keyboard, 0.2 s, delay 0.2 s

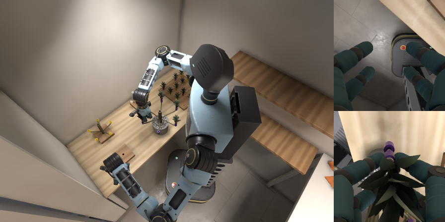R -130 978 604, 0 100 1, -66 0 75, 8, tips 19 -12 131, 19 12 131, -19 6 128, -19 -7 128. L -225 1007 255, 0 100 0, 11 0 99, 39, tips 19 27 131, 19 -28 131, -19 -28 131, -19 28 131. Base. Camera 1201, 1 83 56, 100 -1 0

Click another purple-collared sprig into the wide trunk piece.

R> d1 f7 s1 x8
